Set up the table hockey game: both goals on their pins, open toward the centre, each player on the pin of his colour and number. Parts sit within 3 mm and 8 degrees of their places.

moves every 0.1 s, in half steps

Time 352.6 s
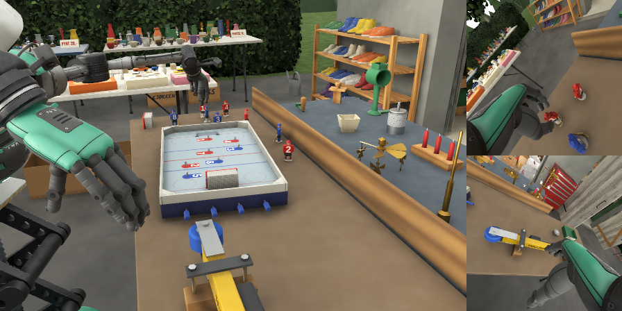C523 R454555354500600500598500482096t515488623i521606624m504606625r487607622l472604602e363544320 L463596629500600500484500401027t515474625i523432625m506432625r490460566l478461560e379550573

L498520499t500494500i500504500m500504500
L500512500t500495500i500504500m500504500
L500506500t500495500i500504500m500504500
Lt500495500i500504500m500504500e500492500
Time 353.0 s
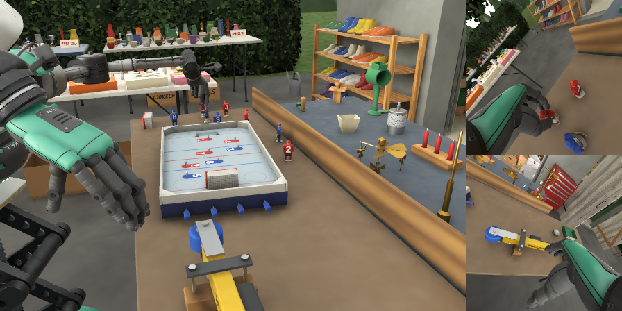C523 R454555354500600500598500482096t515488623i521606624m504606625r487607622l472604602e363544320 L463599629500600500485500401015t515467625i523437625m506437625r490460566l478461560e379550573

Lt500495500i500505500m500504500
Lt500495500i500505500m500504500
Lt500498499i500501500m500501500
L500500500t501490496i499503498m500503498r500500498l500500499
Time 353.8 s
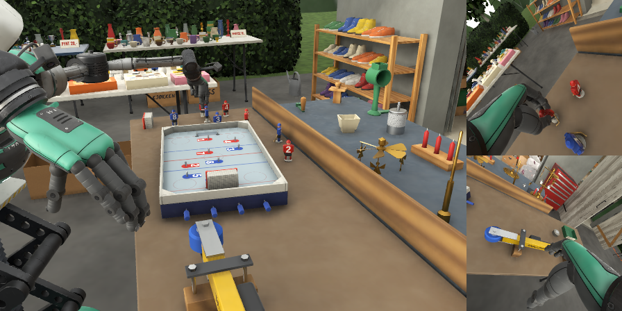C523 R454555354500600500598500482096t515488623i521606624m504606625r487607622l472604602e363544320 L463598629500600500485500401008t515463624i523440625m506440625r490460563l479461557e379549573

L500444496500508500500r500500497
L500424487500518500500r500500497l500500498
L502408470500526500500
L505404451500530500500t501482493r500499497l500500498
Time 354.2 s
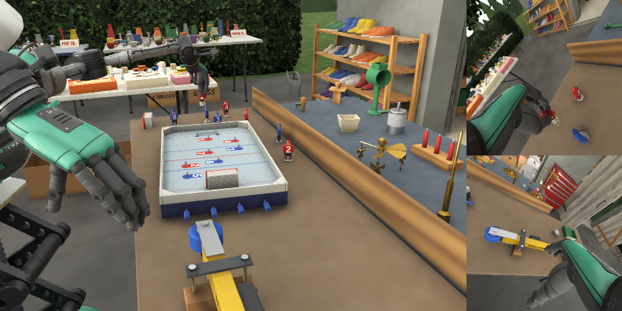C523 R454555354500600500598500482096t515488623i521606624m504606625r487607622l472604602e363544320 L464583626500600500473500404008t515463624i523440626m505440625r490460559l479460554e376547574

L510416424500534500500
L512434403500536500500
L512456385499538502500r499499498l500499499
L514476372497538501500
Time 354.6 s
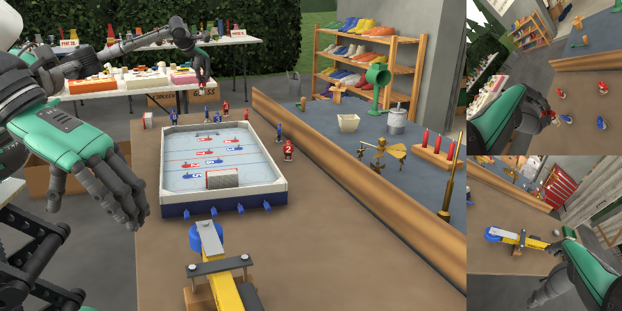C523 R454555354500600500598500482096t515488623i521606624m504606625r487607622l472604602e363544320 L466568606500600501449501414008t515463624i523440625m505440625r490459557l479460552e371545575

L514494368497538501500
L515506366497538501500r500498499l500499499
L515516366497538501500
L515524366497540501500
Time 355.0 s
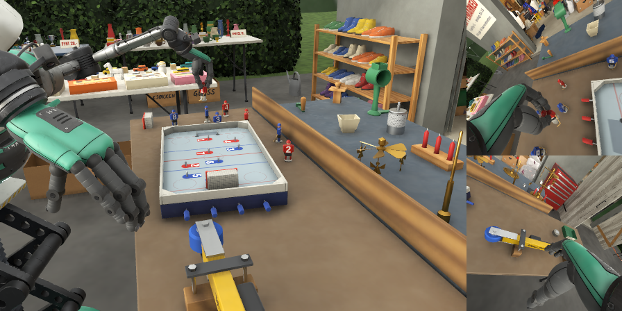C523 R454555354500600500598500482096t515488623i521606624m504606625r487607622l472604602e363544320 L469568578500600501427500432008t515463624i523440625m505440625r490457556l478458551e370546575

L516526369497540501500
L514526372497538501500e521496498
L512524385498532499500e522494496
L510522402498528499500
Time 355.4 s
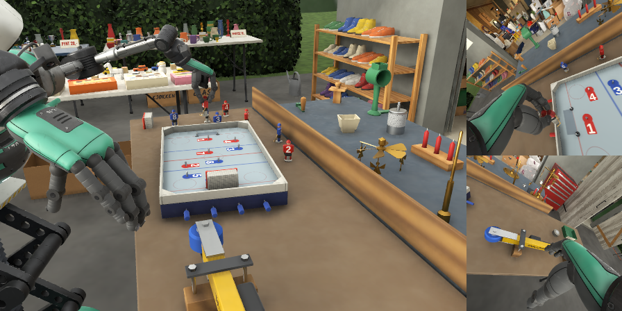C523 R454555354500600500598500482096t515488623i521606624m504606625r487607622l472604602e363544320 L472573551500600500411501454008t515463624i523440625m505440625r490457556l478458551e374545575

L508522423499522502500t501483494i499511496
L507520443497516501500
L502522465498508499500
L500522482
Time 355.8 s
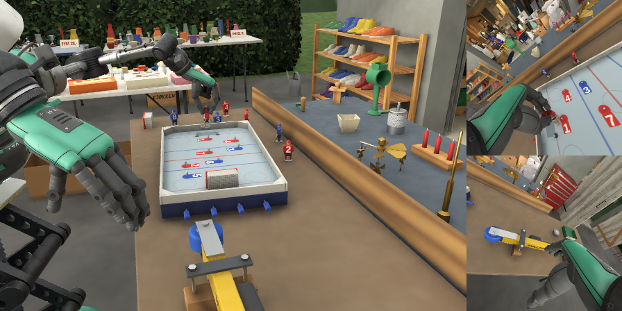C523 R454555354500600500598500482096t515488623i521606624m504606625r487607622l472604602e363544320 L473578538500600500406500466008t515463624i523440625m505440625r490457556l478458551e378546574

L501516494
L501510498
L499506502
L499502502500502500500
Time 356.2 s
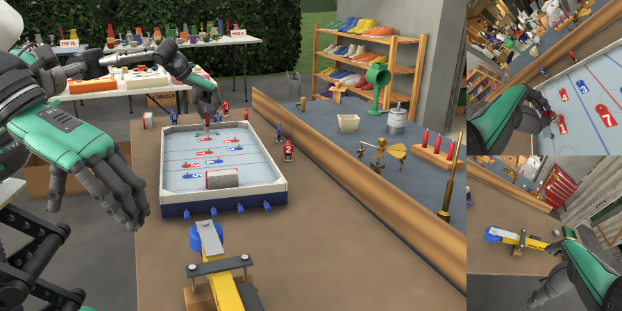C523 R454555354500600500598500482096t515488623i521606624m504606625r487607622l472604602e363544320 L474581537500600500406500466008t515463624i524440625m505440625r490457556l478458551e378546573

hold
L500498500500500500500
hold
L501500498
L501504498499500497500
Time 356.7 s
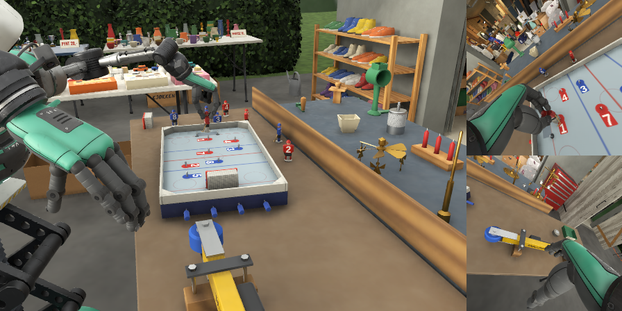C523 R454555354500600500598500482096t515488623i521606624m504606625r487607622l472604602e363544320 L474581537500600500406500466008t515463624i524440625m505440625r490457556l478458551e378546573

L503506499
L503506499
L501508498501500498500
L500512500
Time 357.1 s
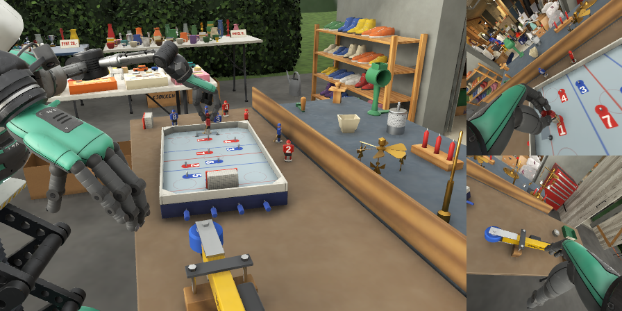C523 R454555354500600500598500482096t515488623i521606624m504606625r487607622l472604602e363544320 L474583537502600500406502466008t515463624i524440625m505440625r490457556l478458551e378547574

L500512500
L500514500
L498516499
L497514501
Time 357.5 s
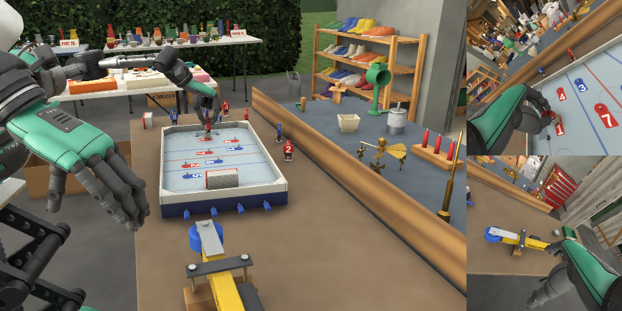C523 R454555354500600500598500482096t515488623i521606624m504606625r487607622l472604602e363544320 L474586537502600500406502466008t515463624i524440625m505440625r490457556l478458551e377548574

L500510500
L500508500
hold
hold
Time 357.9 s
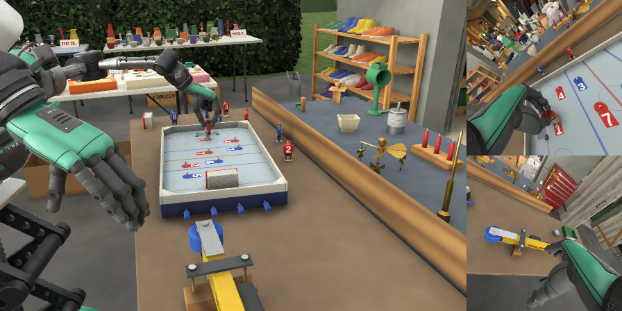C523 R454555354500600500598500482096t515488623i521606624m504606625r487607622l472604602e363544320 L474588537502600500406502466008t515463624i523441625m505440625r490457556l478458551e377548574

hold
Lt500487495i499507497m500507497
Lt500495499i500503499m500502499
L500500500t500501500i500499500m500499500
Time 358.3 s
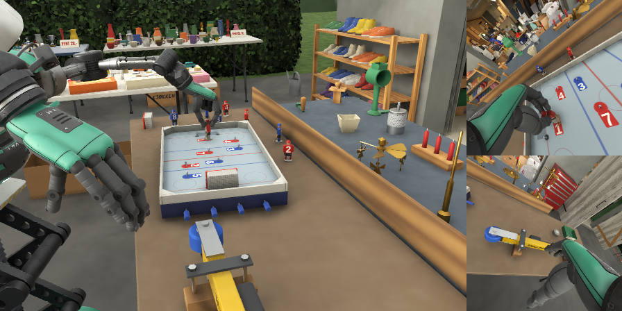C523 R454555354500600500598500482096t515488623i521606624m504606625r487607622l472604602e363544320 L474588537502600500406502466009t515464624i524440625m506440625r490457556l478458551e377548574

Lt500501500i500498500m500499500
Lt500501500i500498500m500498500
Lt500502500i500498500m500498500
Lt500507500i500495500m500494500r500501501l500501501
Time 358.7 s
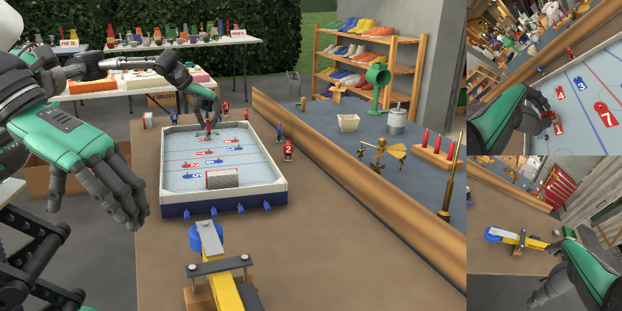C523 R454555354500600500598500482096t515488623i521606624m504606625r487607622l472604602e363544320 L474588537502600500406502466014t515466624i524438625m506437625r490457556l478458551e377548574

Lt500509500i500494500m500493500r500501502
Lm500496500r500502506l501502505
Lm501499500r500501504l501501504
L500496500r500501506
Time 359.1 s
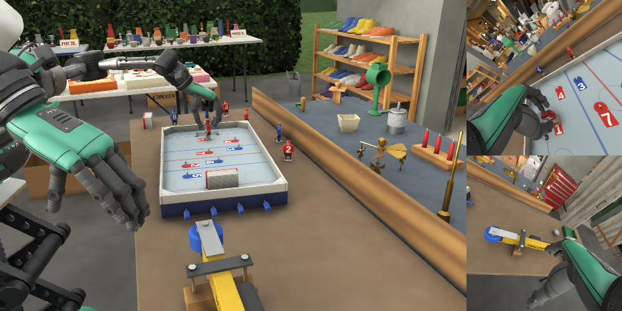C523 R454555354500600500598500482096t515488623i521606624m504606625r487607622l472604602e363544320 L474588537502600500406502466027t514474624i524432625m506432625r490459561l478460555e377548574

L500486500r500501505l501501503
L500472500
L499458502l500501502
L499450511r500500501l500500502
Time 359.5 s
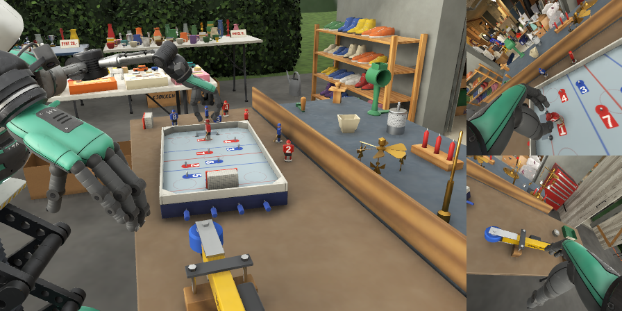C523 R454555354500600500598500482096t515488623i521606624m504606625r487607622l472604602e363544320 L474581537502600500406502466027t514475624i524432625m507432625r490460565l479462558e377547574

L497458532500502500500
L496472556500504500500
L493486584500506500500
L490496607500508500500
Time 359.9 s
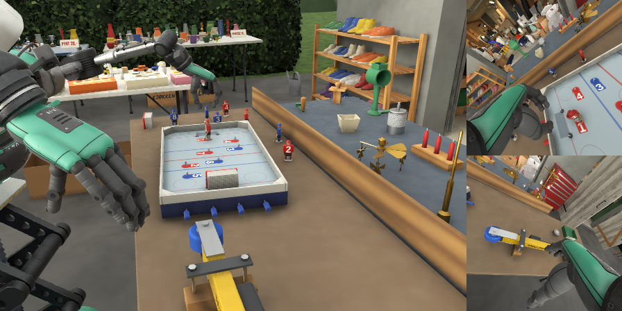C523 R454555354500600500598500482096t515488623i521606624m504606625r487607622l472604602e363544320 L473576551502600500405502470027t514475624i524432625m507432625r490460566l479461559e372546575

L490504621499510502500
L490510625499510502500
L489514627502510501500
L489516627503510499500
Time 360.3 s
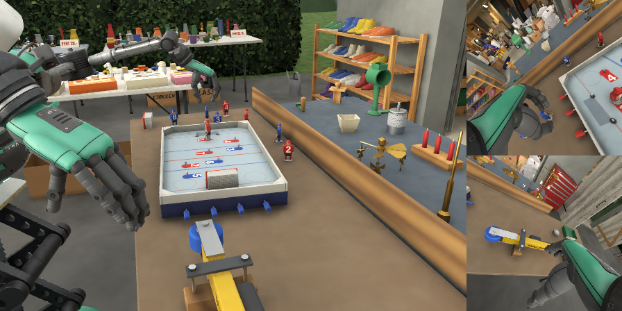C523 R454555354500600500598500482096t515488623i521606624m504606625r487607622l472604602e363544320 L471578578500600499403500477027t514475624i524432625m507432625r490460566l479461559e364547576

L490518625502510501500
L490518621502510501500
L491518605500508500500
L491516588501506498500
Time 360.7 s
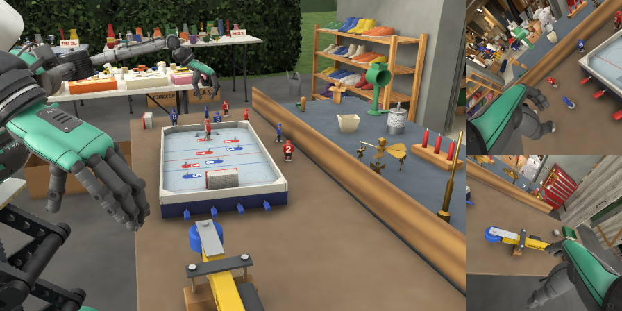C523 R454555354500600500598500482096t515488623i521606624m504606625r487607622l472604602e363544320 L469582602500600499401500484027t514475624i524432625m507432625r490460566l479461559e365547576

L493516571503504499500
L495514554502504501500
L496516534
L497516519
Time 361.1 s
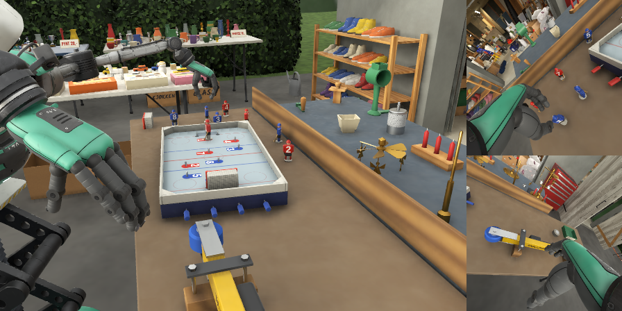C523 R454555354500600500598500482096t515488623i521606624m504606625r487607622l472604602e363544320 L468586612500600499401500486027t514475624i524432625m507432625r490460566l479461559e368548576

L498512508
L499508502
L501504498
hold
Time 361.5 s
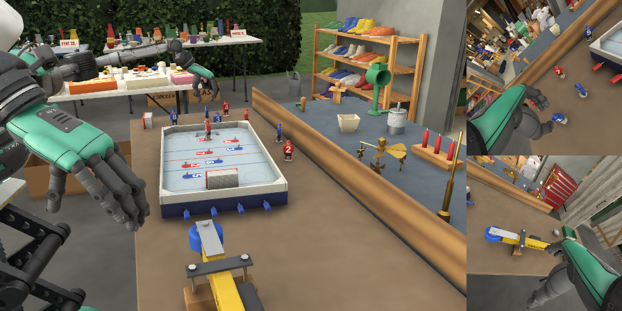C523 R454555354500600500598500482096t515488623i521606624m504606625r487607622l472604602e363544320 L468588613500600499401500486027t514475624i524432625m507432625r490460566l479461559e368548576

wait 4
L499498502
hold
L500498500
hold
hold
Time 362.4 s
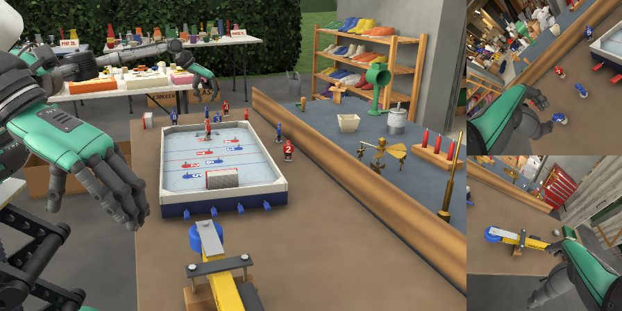C523 R454555354500600500598500482096t515488623i521606624m504606625r487607622l472604602e363544320 L468587613500600499401500486027t514475624i524432625m507432625r490460566l479461559e368548576

L500506496
L501514494
L501524494
L501532494503500499500
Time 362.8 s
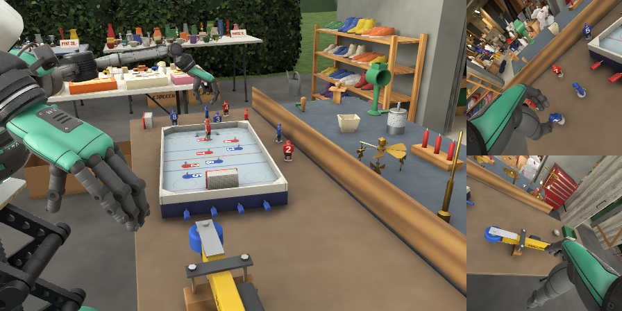C523 R454555354500600500598500482096t515488623i521606624m504606625r487607622l472604602e363544320 L468591612500600500401500486027t514475624i524432625m507432625r490460566l479461559e368549576

L500536496
L499536497500500500500t501497500i500502500m500502500
L500528500t501495500i500504500m500504500
L500522500i500504500m500504500
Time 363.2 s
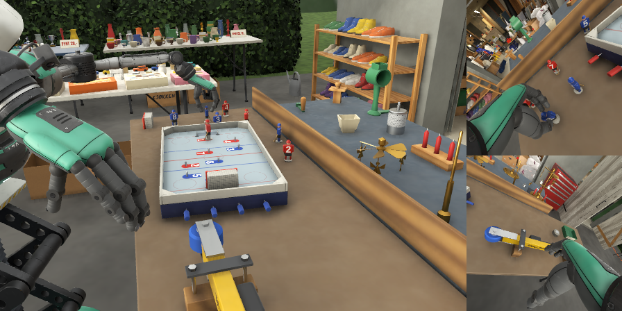C523 R454555354500600500598500482096t515488623i521606624m504606625r487607622l472604602e363544320 L468598611500600500401500486021t515471624i524435625m507435625r490460566l479461559e367549576

L500512500t500495500i500504500m500505500
L500506500t500496500i500504500m500505500
Lt500496500i500504500m500505500
Lt500496500i500504500m500505500
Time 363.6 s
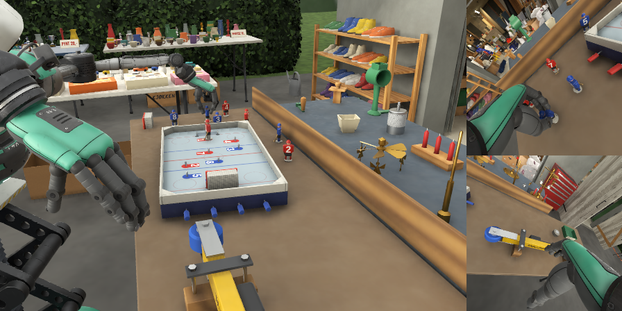C523 R454555354500600500598500482096t515488623i521606624m504606625r487607622l472604602e363544320 L468600611500600500401500486012t515467624i524439625m507440625r490460566l479461559e367550576

Lt500496500i500504500m500505500
Lt500499500i500501500m500501500
L498498499t500492497i499503499m499503498r500500499l500500499
L498488499t501484494i499506497m499506496r500500497l501500498
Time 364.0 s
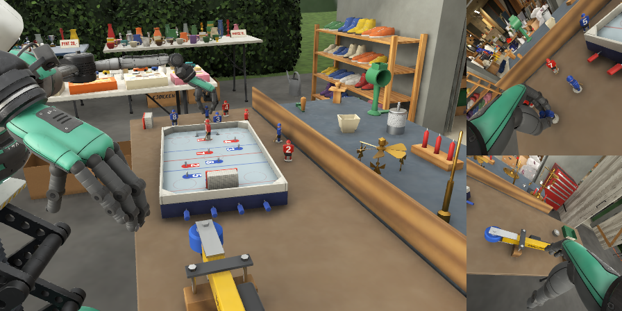C523 R454555354500600500598500482096t515488623i521606624m504606625r487607622l472604602e363544320 L468599611500600500401500486009t515466624i524441625m506442625r490460565l479461559e367550576

L500470500t502479492i498509496m499509495l501500497
L500444496t502481493r500500497
L502422487i498509497r500500497l501499497
L504406471r500500497
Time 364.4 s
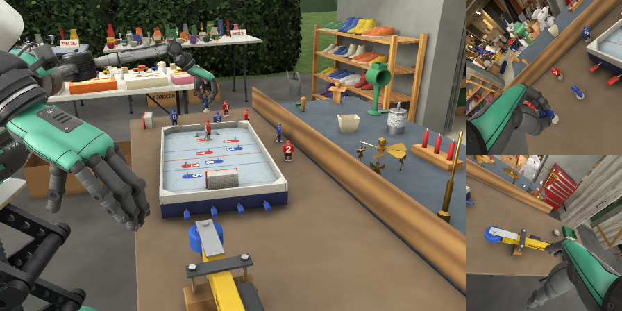C523 R454555354500600500598500482096t515488623i521606624m504606625r487607622l472604602e363544320 L468586610500600500401500486008t515464624i523441625m506442625r490460561l479461555e367548576

L508400450r500500497l500500498
L510408424r500500497l500500498
L512422403500498500500
L514442386
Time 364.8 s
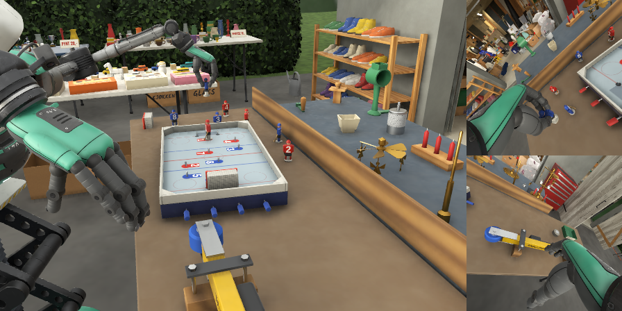C523 R454555354500600500598500482096t515488623i521606624m504606625r487607622l472604602e363544320 L470568592501600501401501485008t515464624i523441625m506442625r490460558l479461553e367547576

L516462378r500499498l500499499
L517480371
L516490369497500501500
L516500369t501482493r499499499l500499499e531494496
